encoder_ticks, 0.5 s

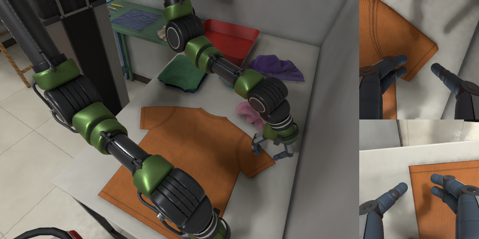R joints 4 19 76 12 -57 162, 653 -243 63, 0 0 -100, -98 -19 0, 38, tips 0 -28 146, 12 27 147, -12 27 147. L joints -14 25 68 -19 -56 -150, 670 102 63, 0 0 -100, 98 18 0, 39, tips 0 29 146, 12 -27 147, -12 -27 147. Torso joints 695. Base. Camera 675 -367 659, -41 51 -76, 78 62 0
2095,2263,2916,2180,1404,3894,38,0,-28,146,12,27,147,-12,27,147,1885,2327,2820,1830,1407,346,39,0,29,146,12,-27,147,-12,-27,147,695,0,0,2048

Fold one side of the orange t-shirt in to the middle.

2092,2258,2900,2179,1426,3891,38,0,-28,146,12,27,147,-12,27,147,1886,2326,2799,1826,1427,354,40,0,29,146,12,-28,147,-12,-28,147,696,0,0,2048
